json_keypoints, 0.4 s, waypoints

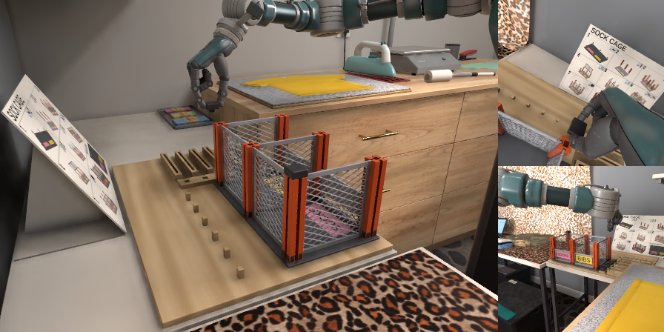R 665 -341 222, 2 21 -98, 99 -12 -1, 12, tips 16 28 124, 15 66 125, 7 45 63, -10 43 56, -22 42 51. Base. Camera 1011 380 401, -48 -79 -39, -85 52 -1
{"arm": {"points": [663.3, -366.2, 339.6, 649.5, -339.5, 222.3, 681.3, -343.3, 222.1], "thumb": [15.6, 28.5, 124.3], "index": [14.8, 66.1, 125.2], "middle": [6.7, 44.9, 62.5], "ring": [-9.9, 43.0, 55.7], "little": [-21.8, 41.9, 51.1]}, "base": [0.0, 0.0, 0.000]}

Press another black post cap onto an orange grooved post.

{"arm": {"points": [661.9, -263.5, 339.7, 653.7, -237.3, 222.4, 673.6, -239.6, 222.2], "thumb": [16.5, 44.5, 119.2], "index": [18.0, 50.9, 120.1], "middle": [6.8, 45.0, 62.3], "ring": [-10.0, 43.5, 55.4], "little": [-21.2, 41.1, 51.4]}}
